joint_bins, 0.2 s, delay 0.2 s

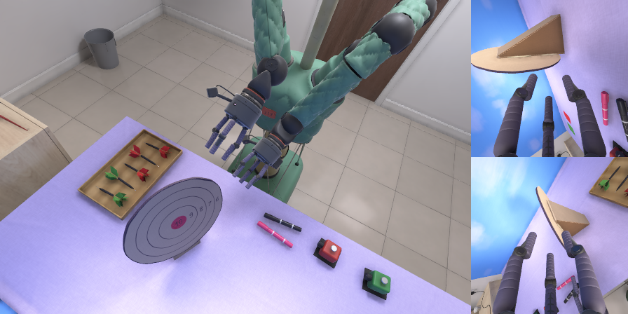R joints -27 -5 69 67 89 -41 116, 634 -38 344, 81 -14 -57, -34 -91 -25, 49. L joints -9 -7 89 76 8 -39 78, 573 32 167, 87 -21 -44, -47 -14 -87, 49. Torso joints 224. Camera 981 153 886, -54 -21 -82, -49 86 10

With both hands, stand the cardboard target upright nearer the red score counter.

128 128 128 128 128 128 128 121 128 130 127 128 128 127 128 122 128
